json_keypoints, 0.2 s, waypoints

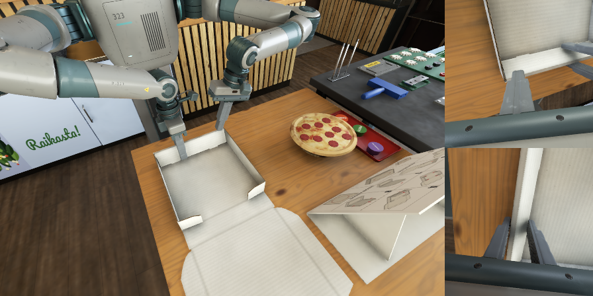R 477 -43 26, 2 0 -100, 100 -5 2, 32. L 485 109 82, -9 -30 -95, -5 -95 31, 0. Base. Camera 1011 -139 571, -63 30 -72, 49 87 -6
{"right": {"points": [474.9, -43.4, 146.3, 451.2, -41.7, 25.9, 502.9, -44.4, 26.8]}, "left": {"points": [496.3, 145.4, 195.5, 484.8, 99.5, 84.7, 485.8, 118.5, 78.6]}, "base": [0.0, 0.0, 0.000]}

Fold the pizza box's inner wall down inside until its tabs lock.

{"right": {"points": [477.9, -44.4, 144.7, 452.6, -42.6, 24.6, 504.3, -45.3, 24.8]}, "left": {"points": [496.5, 145.3, 194.9, 485.0, 99.5, 84.1, 486.0, 118.5, 78.0]}, "base": [0.0, -0.1, 0.000]}
